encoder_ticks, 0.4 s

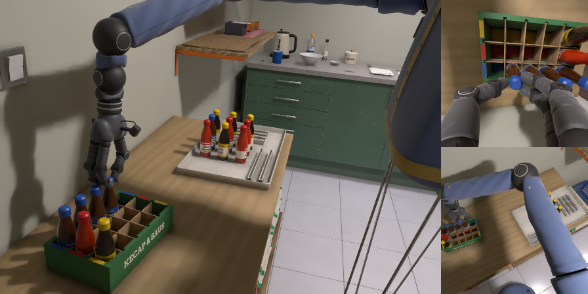R joints 90 10 -111 80 -65 6 75, 823 86 164, 0 9 -100, 7 99 9, 22, tips 0 -23 176, 15 21 178, -15 21 178. Torso joints 926. Base. Camera 288 879 663, 26 -88 -39, -95 -31 7
3076,2163,786,2954,1310,2111,2896,22,0,-23,176,15,21,178,-15,21,178,926,0,0,2048

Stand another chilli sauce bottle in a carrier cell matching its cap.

3096,2183,801,2986,1291,2116,2908,28,0,-26,176,15,26,178,-15,25,178,926,0,0,2048
